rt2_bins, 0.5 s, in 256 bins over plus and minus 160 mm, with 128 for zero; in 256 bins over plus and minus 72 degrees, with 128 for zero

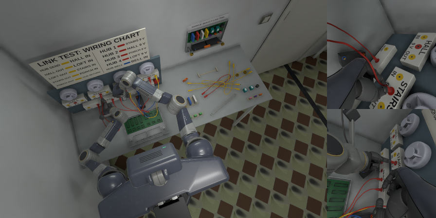R 594 64 273, -8 -15 -99, 41 90 -17, 13, tips 17 27 106, 17 67 108, 7 43 74, -10 41 66, -21 39 59. L 655 208 213, 99 13 -1, 7 -50 86, 0, tips 15 -39 125, 16 -56 126, 7 -44 64, -10 -42 57, -22 -42 52. Base. Camera -16 -25 1474, 34 -10 -93, -35 -94 -3

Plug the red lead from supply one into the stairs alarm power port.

0 128 128 128 128 128 128 219 128 128 128 128 128 128 128 128 128 128 128 128 128 128 128 138 128 129 128 128 128 255 128 128 128 128 128 128 128 128 128 128 128 128 128 128 128 128 128 128
